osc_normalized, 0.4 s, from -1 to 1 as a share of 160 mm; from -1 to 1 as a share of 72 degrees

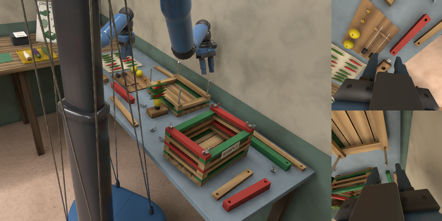R 561 -245 203, -19 -33 -93, 87 -50 0, 42. L 499 213 204, 0 0 -100, -100 -1 0, 42. Base. Camera -792 -603 843, 77 33 -55, 43 -90 7

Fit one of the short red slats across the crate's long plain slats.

[0.000, 0.000, 0.000, 0.000, 0.000, 0.000, 0.11, 0.000, 0.000, 0.000, 0.000, 0.000, 0.000, 0.11, -0.133, -0.231, 0.000]
